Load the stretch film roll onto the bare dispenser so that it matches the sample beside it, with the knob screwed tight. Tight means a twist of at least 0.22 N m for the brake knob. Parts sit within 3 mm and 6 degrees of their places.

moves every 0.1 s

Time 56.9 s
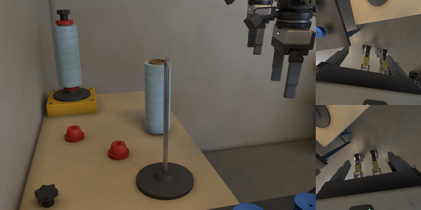C521 R575541476500600500514500599110e610497538 L571549408500600500514500599110e589509340

hold
R500498500 L500498500
R500492500e500492500 L500492500e500492500
R500483500e500483500 L500483500e500483500
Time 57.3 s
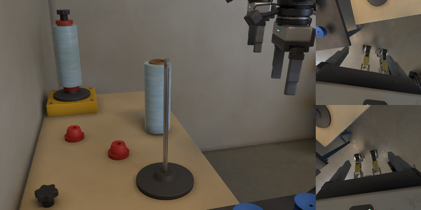C521 R574539476500600500514500599110e610496538 L571546408500600500514500599110e589508340

R500477500e500478500 L500477500e500478500
R500474500e500477499 L500474500e500477501
R500476500e500478499 L500476500e500478501
R500479500e500480500 L500479500e500479500
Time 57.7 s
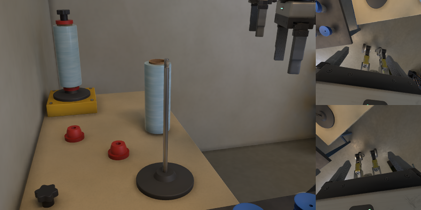C521 R575528476500600500514500599110e610486538 L571536408500600500514500599110e589498340

R500481500e500480500 L500480500e500480500
R500481500e500480500 L500481500e500481500
R500481500e500481500 L500482500e500481500
R500483500e500482500 L500483500e500482500
